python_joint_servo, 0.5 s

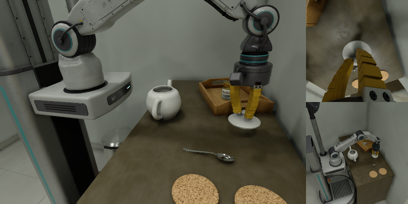R joints -2 58 72 50 -72, 587 19 91, 0 0 -100, 96 -28 0, 16. Torso joints 492. Camera 492 -483 346, -32 86 -40, 95 31 -8
arm.servo_j([-0.035, 1.008, 1.265, 0.871, -1.255])
arm.gripper.move(0.016)
torso.move(0.492)

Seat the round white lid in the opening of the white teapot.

arm.servo_j([-0.091, 0.781, 1.607, 0.756, -1.199])
arm.gripper.move(0.004)
